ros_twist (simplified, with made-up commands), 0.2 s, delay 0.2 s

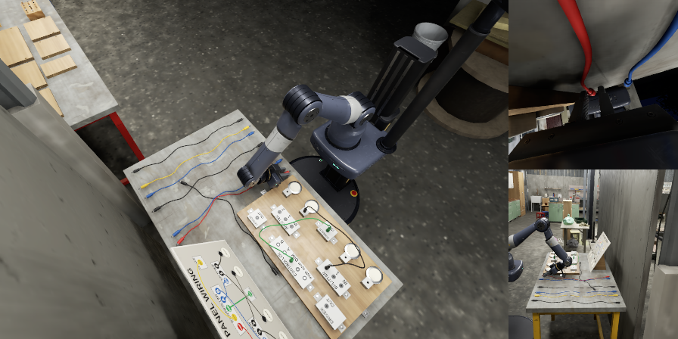R 378 -26 15, -81 10 -57, -13 -99 0, 21. Base. Camera 841 326 1008, -32 -39 -87, -80 60 3

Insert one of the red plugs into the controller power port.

twist: {linear: {x: 0.000, y: 0.000, z: 0.000}, angular: {x: 0.00, y: 0.00, z: 0.00}}
gripper: {position: 0.000}
cmd_vel: {linear: {x: 0.000, y: 0.000}, angular: {z: 0.00}}
